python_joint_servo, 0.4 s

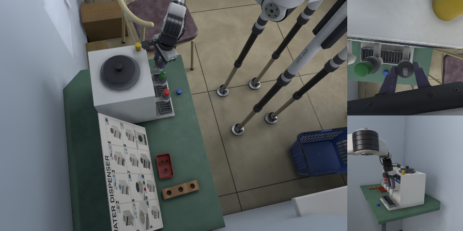R joints 61 101 -96 122 -96 75 -132, 698 -11 175, 20 -3 -98, 24 -97 8, 36. Torso joints 675. Base. Camera 861 561 1121, -15 -32 -94, -95 30 5
arm.servo_j([1.061, 1.755, -1.680, 2.124, -1.669, 1.309, -2.301])
arm.gripper.move(0.036)
torso.move(0.675)
base.move(0.000, 0.000, 0.000)

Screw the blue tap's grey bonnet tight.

arm.servo_j([1.065, 1.710, -1.656, 2.123, -1.689, 1.349, -1.395])
arm.gripper.move(0.026)
